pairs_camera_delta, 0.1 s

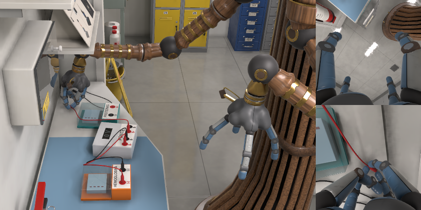R -412 1 2105, -25 88 40, -59 -47 66, 0, tips 0 35 122, 13 0 180, 0 45 180, -8 0 177. L 248 137 1353, -13 83 54, 6 -54 84, 195, tips 0 110 179, 110 0 179, 0 -110 179, -110 0 179. Base. Camera 1127, 3 -85 -52

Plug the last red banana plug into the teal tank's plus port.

R: position x=+0 y=+1 z=+0 rotation rx=-0.1 ry=+0.0 rz=-0.1 thumb thumb_x=+0 thumb_y=+0 thumb_z=+0 index index_x=-12 index_y=+0 index_z=-6 middle middle_x=+0 middle_y=+0 middle_z=+0 ring ring_x=+11 ring_y=+0 ring_z=-7 | L: position x=+0 y=+0 z=+0 rotation rx=+0.1 ry=+0.0 rz=+0.0 | base forward=+0 left=+0 turn_left=+0.0
